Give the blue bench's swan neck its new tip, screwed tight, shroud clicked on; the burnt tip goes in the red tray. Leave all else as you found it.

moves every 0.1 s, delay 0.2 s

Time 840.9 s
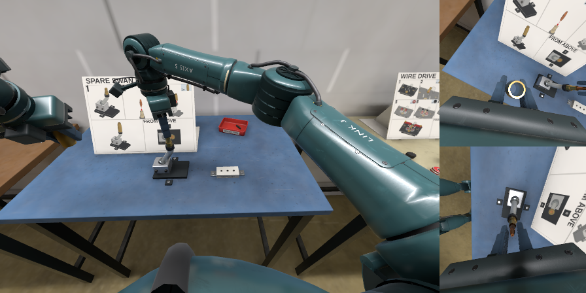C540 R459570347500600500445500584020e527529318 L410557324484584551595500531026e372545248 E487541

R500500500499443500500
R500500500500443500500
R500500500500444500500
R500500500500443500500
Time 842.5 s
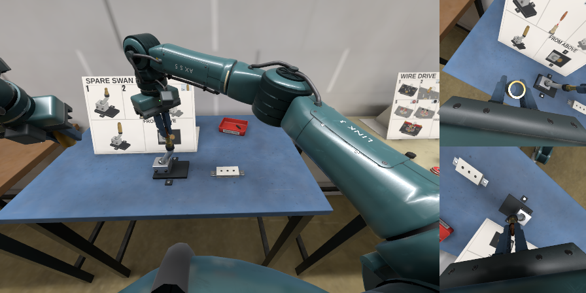C540 R459570347500600500436500423009e527529318 L410557324484584551595500531026e372545248 E487541

R500500500500523500500
R500500500500546500500
R500500500500556500500
R500500500500557500500
R500500500500557500500
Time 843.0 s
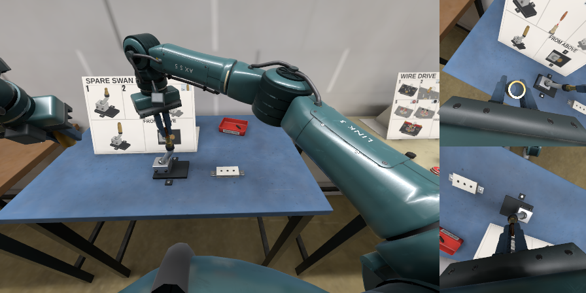C540 R459570347500600500415500448009e527529318 L410557324484584551595500531026e372545248 E487541

R500500500500557500500
R500500500500557500500
R500500500500557500500
R500500500500557500500e498503501
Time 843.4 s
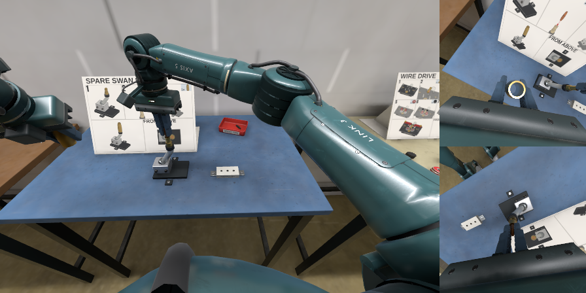C540 R459570347500600500404500528009e527529318 L410557324484584551595500531026e372545248 E487541

R500500500500557500500
R500500500500557500500
R500500500500557500500
R500500500500557499500
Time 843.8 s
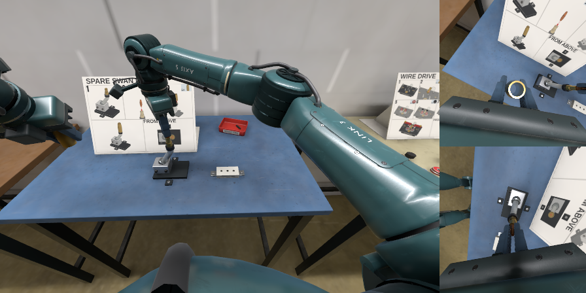C540 R459571347500600500457500590009e527530318 L410557324484584551595500531026e372545248 E487541

R500500500500557499500
R499500500500557500500
R500500500500557500500
R500500500501557500500
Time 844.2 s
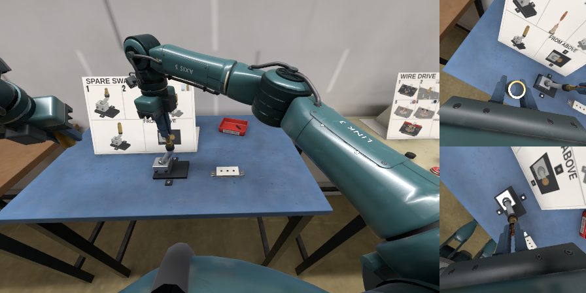C540 R459571347500600500538500592009e527529318 L410557324484584551595500531026e372545248 E487541

R500500500501557500500
R500500500500557500500
R500500500500557500500
R500500500500556499500
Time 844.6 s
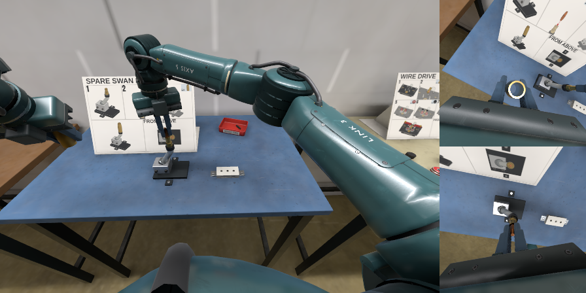C540 R459571347500600500594500534009e527529318 L410557324484584551595500531026e372545248 E487541

R500500500500556500500
R500500500500557500500
R500500500500556500500
R500500500500545500500
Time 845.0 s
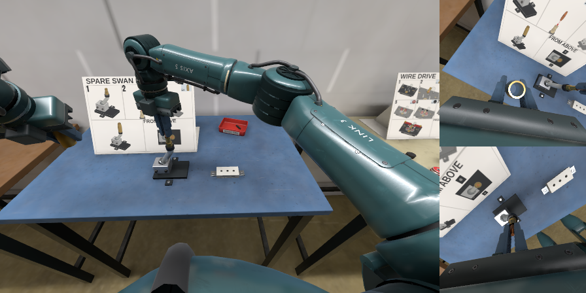C540 R459571347500600500588500453009e527529318 L410557324484584551595500531026e372545248 E487541

R500500500500532500511
R500500500500518499500
hold
R500500500500501500500
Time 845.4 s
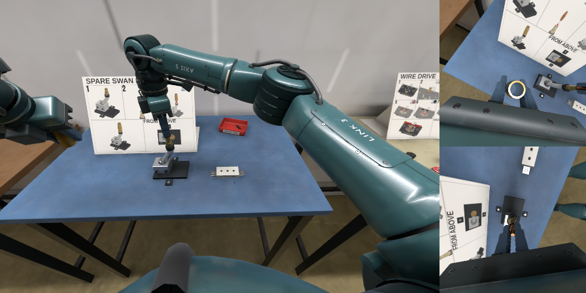C540 R459571347499600500540500409015e527528318 L410557324484584551595500531026e372545248 E487541

hold
hold
R500500500500476500500
R500500500500453500500
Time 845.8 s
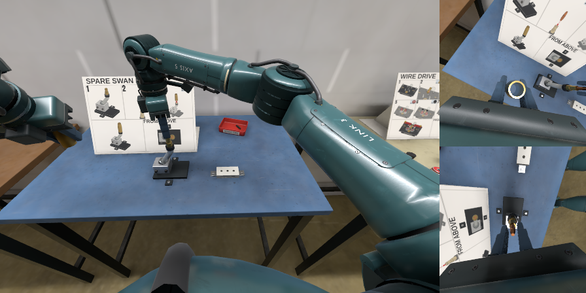C540 R459571347500600500535500406020e527528318 L410557324484584551595500531026e372545248 E487541

R500500500500444500500
R500500500500443500500
R500500500500443500500
R500500500499443500500
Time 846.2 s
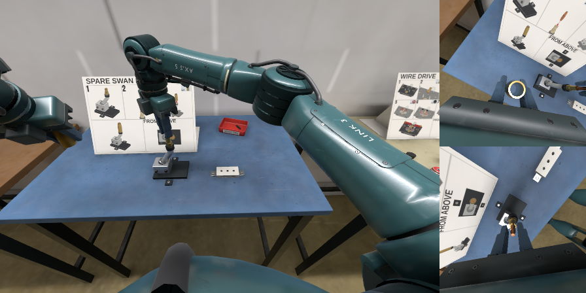C540 R459571347500600500578500437020e527528318 L410557324484584551595500531026e372545248 E487541

R500500500499443500500
R500500500500443500500
R500500500500443501500
R500500500500443501500
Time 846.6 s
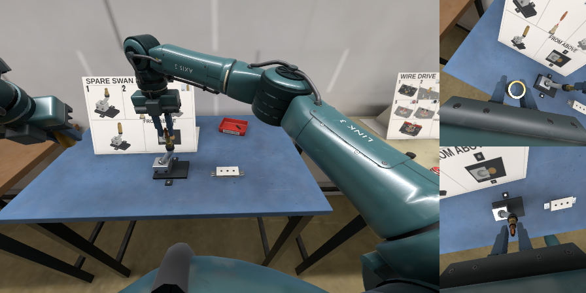C540 R459571347500600500599500516020e527529318 L410557324484584551595500531026e372545248 E487541

R500500500500443500500
R500500500500444500500
R500500500500444500500
R501500500500443500500
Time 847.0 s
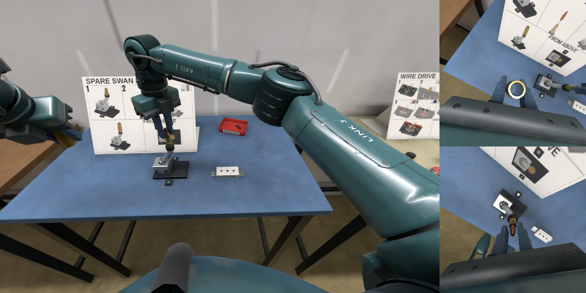C540 R459571347500600500554500584020e527529318 L410557324484584551595500531026e372545248 E487541

R501500500500443500500
R500500500500443500500
R500500500500443500500
R500500500499443500500
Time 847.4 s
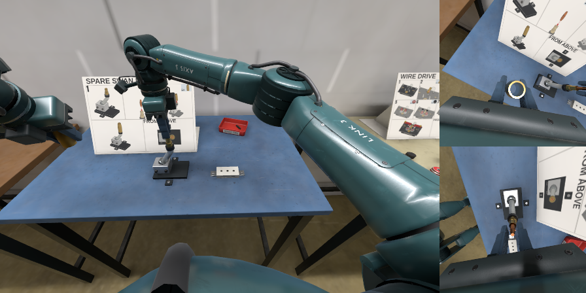C540 R459571347500600500474500597020e527529318 L410557324484584551595500531026e372545248 E487541

R500500500499443500500
R500500500500443500500
R500500500500443500500
R500500500500443500500
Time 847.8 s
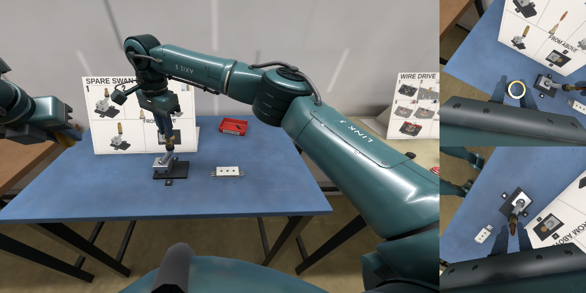C540 R459571347500600500411500545020e527529318 L410557324484584551595500531026e372545248 E487541

R500500500500443500500
R500500500500445500500
R500500500499455500500
R500500500499467500500
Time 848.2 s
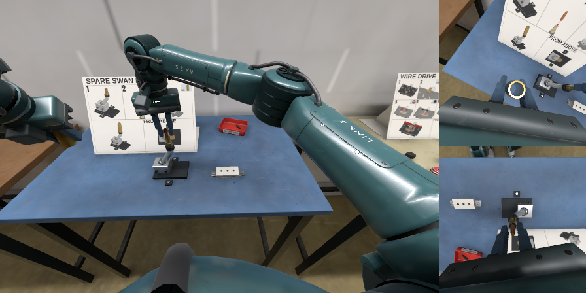C540 R459571347500600500407500464020e527529318 L410557324484584551595500531026e372545248 E487541

R500500500500482500500
hold
hold
R500500500500500500480
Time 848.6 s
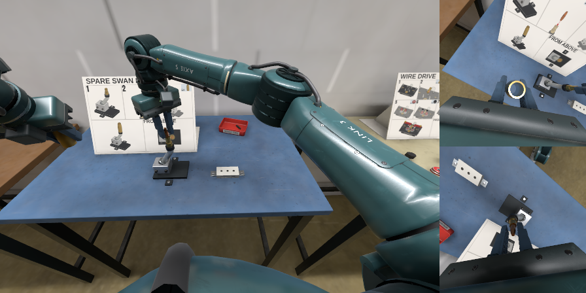C540 R459571347500600500436500423020e527529318 L410557324484584551595500531026e372545248 E487541

hold
hold
hold
hold
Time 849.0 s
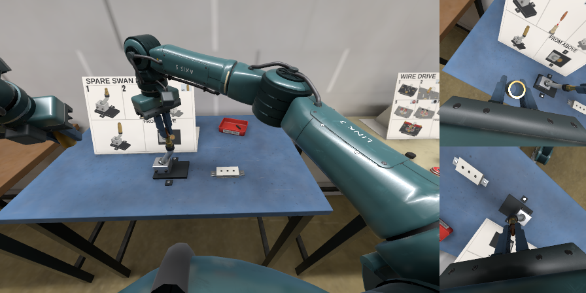C540 R459571347500600500437500423010e527529318 L410557324484584551595500531026e372545248 E487541

hold
R501500500500524500500
R501500500500547500500
R501500500500556500500
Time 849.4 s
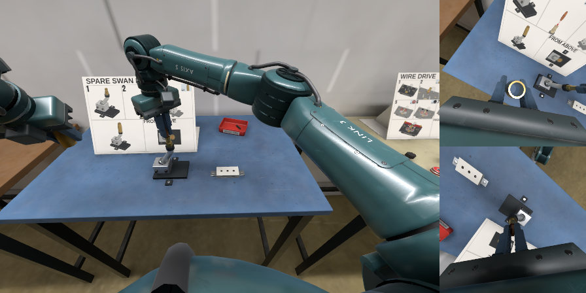C540 R459571347500600500437500423009e527529318 L410557324484584551595500531026e372545248 E487541

R501500500500557500500
R501500500500557499500
R501500500500557499500
R501500500500556500500e499502501
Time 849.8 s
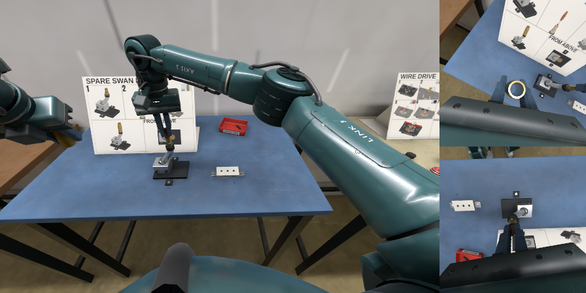C540 R459571347499600500401499487009e528529318 L410557324484584551595500531026e372545248 E487541

R501500500500557500500
R501500500500557499500
R501500500500557499500
R501500500500557499500
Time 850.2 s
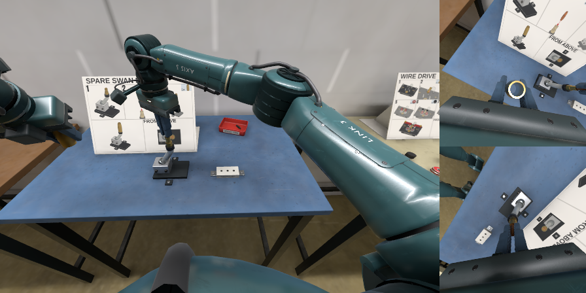C540 R459571347499600500424500565009e528529318 L410557323484584551595500531026e372545248 E487541

R501500500500557500500
R501500500501557500500
R501500500500557499500
R501500500500557499500
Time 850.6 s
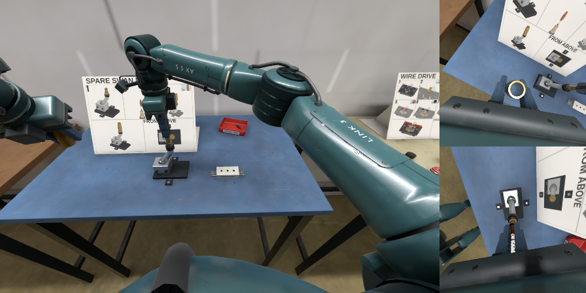C540 R459571347499600500497500600009e528529318 L410557324484584551595499531026e372545248 E487541

R501500500500557499500
R501500501500557500500
R501500501500557500500
R501500501500557499500
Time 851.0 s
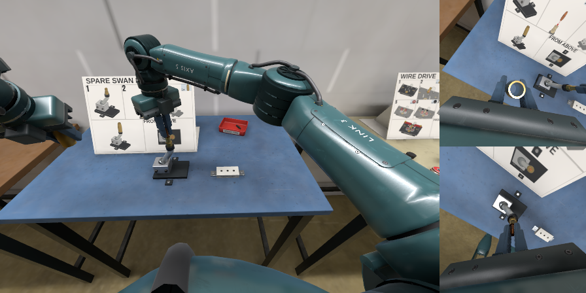C540 R459571347500600500572500569009e527529318 L410557324484584551595500531026e372545248 E487541

R501500500500557499500
R501500500500557499500e499503500
R501500501500557499500
R501500501500557500500
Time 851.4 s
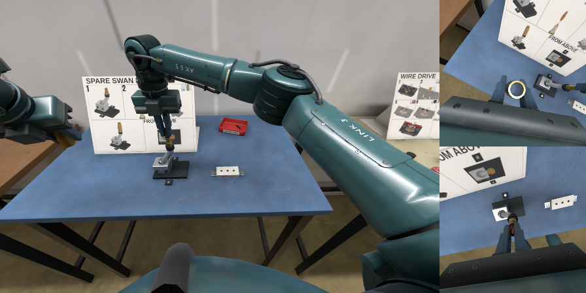C540 R459571347499600500600501492009e528528318 L410557324484584551595500531026e372545248 E487541

R501500501500555500500
R501500501500545499500
R501500500500533499511
R501500500500518499500
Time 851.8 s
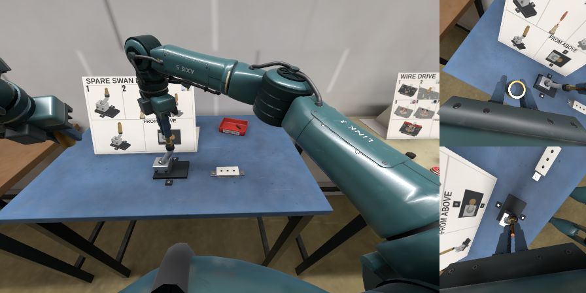C540 R459571347499600500562500422009e528529318 L410557324484584551595499531026e372545248 E487541

hold
R499500500
hold
hold
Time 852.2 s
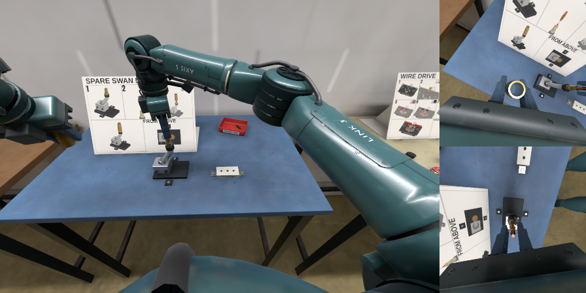C540 R459571347500600500535500406020e527529318 L410557323484584551595500531026e372545248 E487541

hold
R500500500500477501500
R500500500500454501500
R500500500500444500500
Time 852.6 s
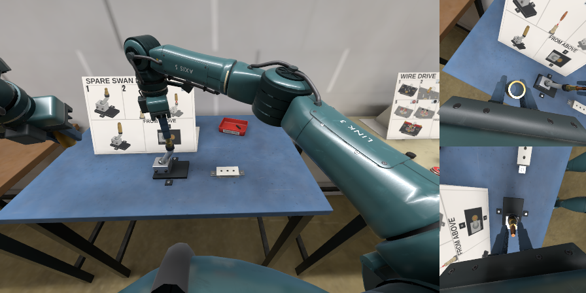C540 R459571347500600500538500408020e527529318 L410557324484584551595500531026e372545248 E487541

R500500500500443500500
R500500500500443500500
R500500500500443500500
R500500499500443500500
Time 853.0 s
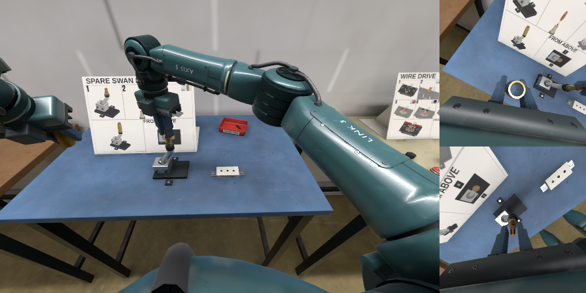C540 R459571347500600500594500465020e527529318 L410557324484584551595500531026e372545248 E487541

R500500500500443500500
R500500500500443500500
R500500500500443500500
R500500500500443500500
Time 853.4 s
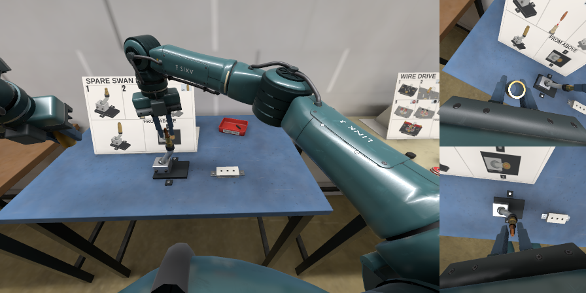C540 R459571347500600500589500546020e527529318 L410557324484584551595500531026e372545248 E487541

R500499500499444500500
R500499500499444500500
R500500500500443501500
R500500500500443501500
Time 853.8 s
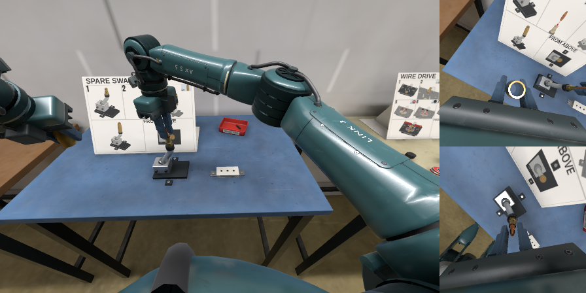C540 R459571347500600500526500597020e527529318 L410557324484584551595500531026e372545248 E487541

R500500500500443500500
R500500499500443500500
R500500500500443500500
R500500500500443500500
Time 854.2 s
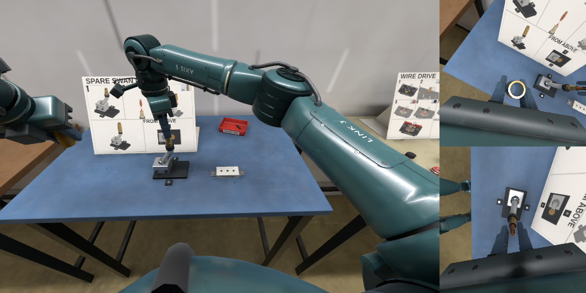C540 R459571347500600500445500584020e527529318 L410557324484584551595500531026e372545248 E487541

R500500500500443500500
R500500500500443500500
R500500500500443500500
R500500500500443500500
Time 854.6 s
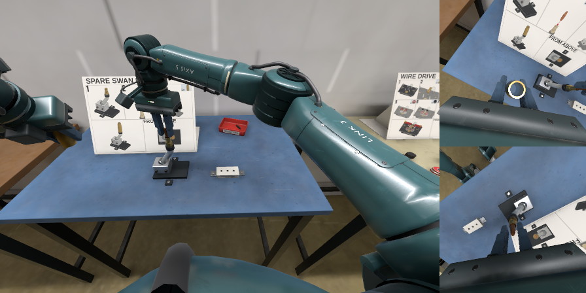C540 R459571347500600500401500515020e527529318 L410557324484584551595500531026e372545248 E487541

R500500500500445500500
R500500500500455500500
R500499500500467499500
R500499500500482499500
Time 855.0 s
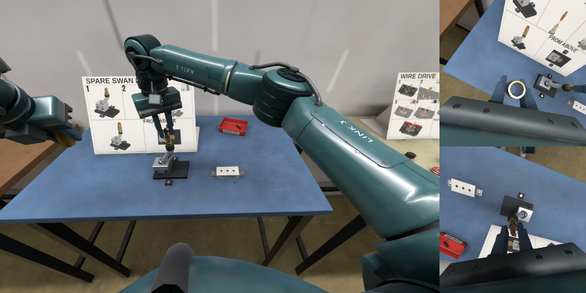C540 R459571347499600500421500439020e527529318 L410557324484584551595500531026e372545248 E487541

hold
hold
R500500500500500500480
hold
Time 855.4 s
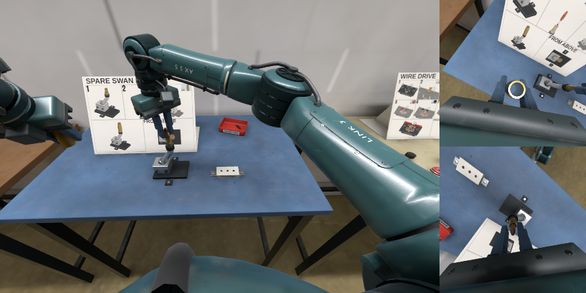C540 R459571347500600500437500423020e527529318 L410557324484584551595500531026e372545248 E487541

hold
hold
hold
hold
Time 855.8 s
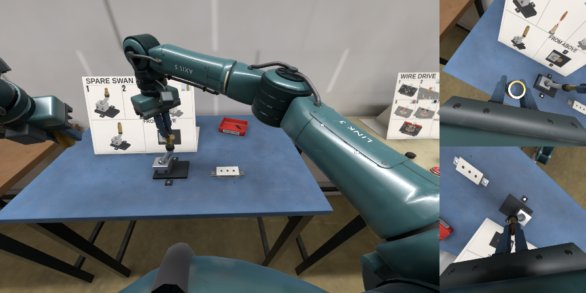C540 R459571347500600500437500422009e527529318 L410557324484584551595500531026e372545248 E487541

R501500500500523500500
R501500500500546500500
R501500500500555500500
R501500500500555500500
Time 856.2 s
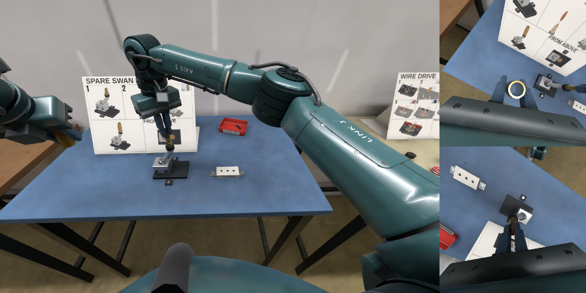C540 R459571347500600500421500439009e527529318 L410557324484584551595500531026e372545248 E487541

R500501500500555500500
R500501500500555500500
R500501500500555499500
R500501500500555499500
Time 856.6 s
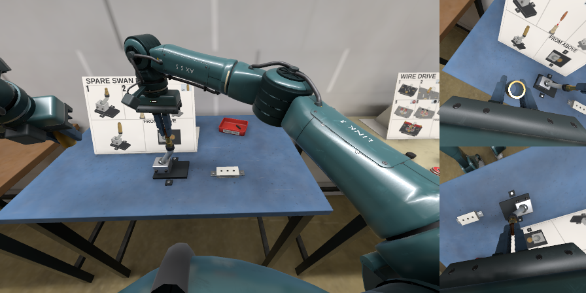C540 R459571347499600500401500515009e527529318 L410557324484584551595500531026e372545248 E487541

R500501500500555500500
R500501500500555500500e502503500
R500501500500556500500
R500501500500556500500
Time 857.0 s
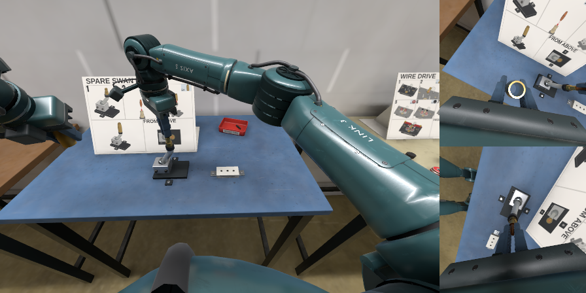C540 R459571347500600500442500582009e527529318 L410557324484584551595500531026e372545248 E487541

R500501500500555500500
R500501500500555499500
R500501500500555499500
R500501500501555500500
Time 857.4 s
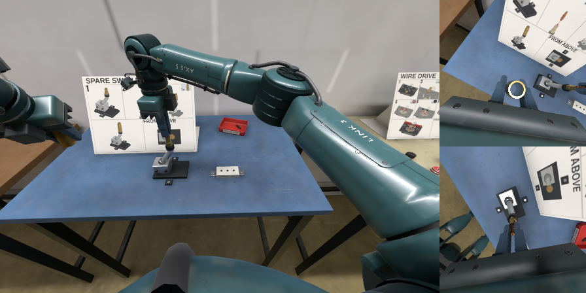C540 R459570347499600500520500598009e527529318 L410557324484584551595500531026e372545248 E487541

R500501500501555500500
R500501500500555500500
R500501500500556500500
R500501500500556500500
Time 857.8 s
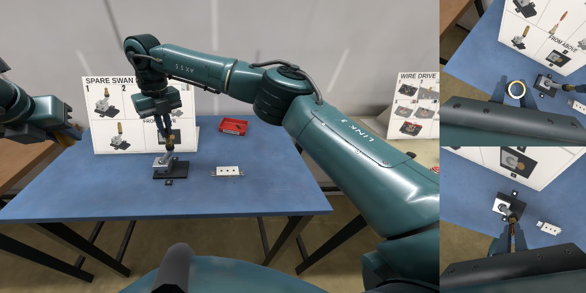C540 R459571347500600500585500553009e527528318 L410557324484584551595500531026e372545248 E487541

R500501500500555500500
R500501500500555500500
R501501500500555500500
R501501500500555500500e500503501
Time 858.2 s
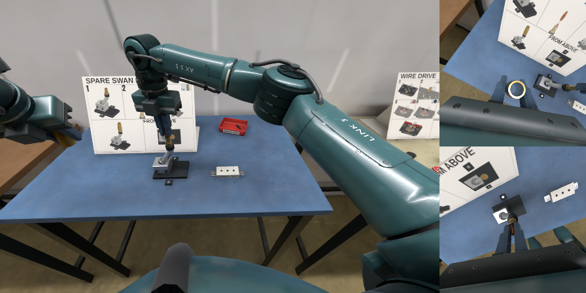C540 R459571347499600500597501474009e527528318 L410557324484584551595500531026e372545248 E487541

R501501500500555499500
R501501500500553499500
R501501500500542500500
R501501500500529500500
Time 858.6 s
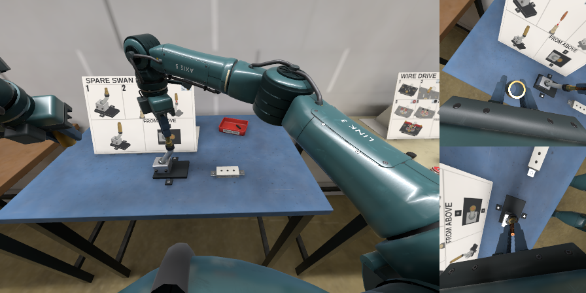C540 R459570347500600500548500413009e527528318 L410557324484584551595500531026e372545248 E487541

R500501500500516500500
hold
hold
R500501500500500500516
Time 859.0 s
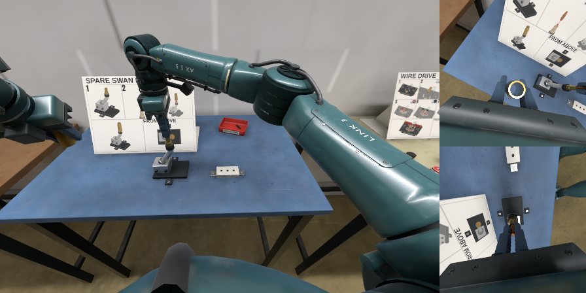C540 R459571347500600500514500401010e527528318 L410557324484584551595500531026e372545248 E487541

hold
hold
hold
hold
